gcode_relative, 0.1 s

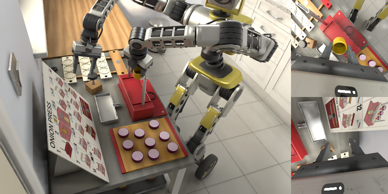R 587 -270 175, 33 3 -94, 89 -33 30, 62. L 426 -99 203, -28 -26 -93, -18 96 -21, 43. Base. Camera 990 495 801, -54 -51 -67, -73 68 6

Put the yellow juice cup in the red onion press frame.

T1 G91 G1 X5.5 Y-12.1 Z-10.8 A3.1 B0.6 C-7.8 S61.6
T2 G91 G1 X-20.8 Y1.2 Z-11.8 A2.8 B-4.7 C-7.9 S41.0
